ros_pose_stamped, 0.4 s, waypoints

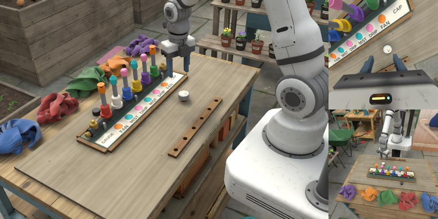R 509 -74 144, 0 0 -100, -36 -93 0, 56. Base. Camera -104 746 752, 51 -61 -61, -78 -62 -4
pose: {position: {x: 0.5094, y: -0.0737, z: 0.1438}, orientation: {x: -0.983, y: 0.182, z: -0.001, w: 0.002}}
gripper: {position: 0.0563}
base: {forward: 0.0000, left: 0.0000, turn_left: 0.000}

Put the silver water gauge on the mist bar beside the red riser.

pose: {position: {x: 0.4964, y: -0.0878, z: 0.0617}, orientation: {x: -0.964, y: 0.267, z: 0.000, w: -0.003}}
base: {forward: -0.0001, left: 0.0000, turn_left: 0.000}
